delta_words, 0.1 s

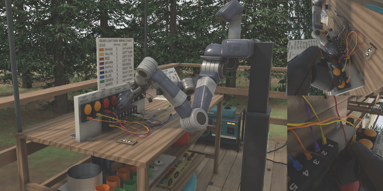R -157 423 1662, -63 59 50, -44 26 -86, 2, tips 16 35 124, 16 58 125, 7 45 62, -10 43 56, -22 42 51. L -53 270 1258, -63 71 33, -46 0 -89, 13, tips 15 -27 124, 15 -67 126, 6 -44 74, -10 -41 66, -21 -39 59. Base. Camera 556, 0 20 98, 100 0 0

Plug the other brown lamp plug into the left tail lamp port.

R left 6 away 3 tipaway 0 close 2t501510497i502490496m500500501r500500500l500500500 L right 0 close 1t500500499i500500500m500500500r500500499l501501499 B500500500
